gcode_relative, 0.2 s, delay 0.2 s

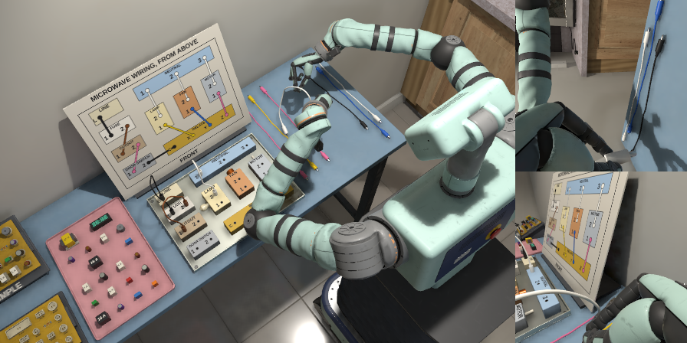R 586 3 139, -43 58 -69, 82 57 -4, 0, tips 12 33 104, 15 43 105, 6 36 60. L 501 18 160, 68 2 -74, -10 99 -7, 2, tips 13 -29 104, 14 -48 106, 6 -38 53. Base. Camera -122 555 1289, 42 -23 -88, -57 -82 -6

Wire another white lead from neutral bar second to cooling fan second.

T1 G91 G1 X9.4 Y0.4 Z-18.0 A-1.4 B-1.8 C-2.3 S12.6
T1 M100 (index) -0.4 -2.5 -1.1
T1 M100 (middle) 0.0 -0.1 1.0
T2 G91 G1 X0.0 Y-0.1 Z18.3 A0.0 B0.0 C0.0 S0.0
